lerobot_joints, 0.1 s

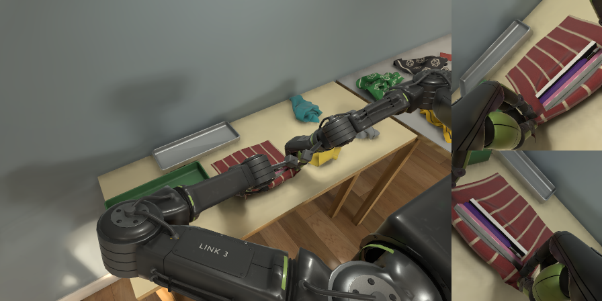R joints 79 35 -97 120 44 -77 82, 423 -62 839, -9 -2 -100, 98 20 -10, 0, tips 15 41 123, 17 53 124, 6 45 62, -10 43 56, -22 42 51. L joints 90 45 -110 125 -134 68 -95, 422 130 842, -10 2 -99, -99 14 10, 0, tips 20 -49 122, 24 -60 127, 5 -45 121, -11 -43 56, -22 -41 51. Torso joints 381. Base. Camera 53 390 1515, 59 -32 -74, -50 -87 -2
{"right_j1.pos": 79.0, "right_j2.pos": 34.5, "right_j3.pos": -97.2, "right_j4.pos": 120.4, "right_j5.pos": 43.8, "right_j6.pos": -77.0, "right_j7.pos": 81.5, "right_grip.pos": 0, "right_thumb_x.pos": 15.0, "right_thumb_y.pos": 41.1, "right_thumb_z.pos": 122.5, "right_index_x.pos": 16.6, "right_index_y.pos": 53.4, "right_index_z.pos": 124.2, "right_middle_x.pos": 6.4, "right_middle_y.pos": 45.5, "right_middle_z.pos": 62.3, "right_ring_x.pos": -9.9, "right_ring_y.pos": 42.9, "right_ring_z.pos": 55.8, "right_little_x.pos": -22.0, "right_little_y.pos": 41.9, "right_little_z.pos": 51.2, "left_j1.pos": 90.5, "left_j2.pos": 44.7, "left_j3.pos": -110.2, "left_j4.pos": 124.9, "left_j5.pos": -134.1, "left_j6.pos": 67.9, "left_j7.pos": -95.3, "left_grip.pos": 0, "left_thumb_x.pos": 20.2, "left_thumb_y.pos": -49.1, "left_thumb_z.pos": 121.8, "left_index_x.pos": 24.2, "left_index_y.pos": -60.4, "left_index_z.pos": 126.8, "left_middle_x.pos": 5.3, "left_middle_y.pos": -45.0, "left_middle_z.pos": 120.8, "left_ring_x.pos": -10.5, "left_ring_y.pos": -42.8, "left_ring_z.pos": 55.9, "left_little_x.pos": -22.2, "left_little_y.pos": -41.5, "left_little_z.pos": 50.6, "t1.pos": 381.0, "forward.pos": 0.0, "left.pos": 0.0, "turn_left.pos": 0.0}

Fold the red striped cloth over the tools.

{"right_j1.pos": 79.3, "right_j2.pos": 34.4, "right_j3.pos": -97.0, "right_j4.pos": 119.9, "right_j5.pos": 44.7, "right_j6.pos": -77.0, "right_j7.pos": 81.0, "right_grip.pos": 0, "right_thumb_x.pos": 18.5, "right_thumb_y.pos": 64.1, "right_thumb_z.pos": 111.5, "right_index_x.pos": 21.6, "right_index_y.pos": 30.4, "right_index_z.pos": 112.2, "right_middle_x.pos": 6.4, "right_middle_y.pos": 45.5, "right_middle_z.pos": 62.3, "right_ring_x.pos": -10.8, "right_ring_y.pos": 42.7, "right_ring_z.pos": 55.6, "right_little_x.pos": -21.4, "right_little_y.pos": 41.1, "right_little_z.pos": 51.5, "left_j1.pos": 90.8, "left_j2.pos": 44.6, "left_j3.pos": -110.0, "left_j4.pos": 124.3, "left_j5.pos": -133.2, "left_j6.pos": 67.7, "left_j7.pos": -96.0, "left_grip.pos": 0, "left_thumb_x.pos": 17.2, "left_thumb_y.pos": -57.8, "left_thumb_z.pos": 117.7, "left_index_x.pos": 21.5, "left_index_y.pos": -46.2, "left_index_z.pos": 121.8, "left_middle_x.pos": 5.4, "left_middle_y.pos": -45.2, "left_middle_z.pos": 120.7, "left_ring_x.pos": -10.7, "left_ring_y.pos": -43.0, "left_ring_z.pos": 55.8, "left_little_x.pos": -21.7, "left_little_y.pos": -41.5, "left_little_z.pos": 50.9, "t1.pos": 381.0, "forward.pos": 0.0, "left.pos": 0.1, "turn_left.pos": 0.0}
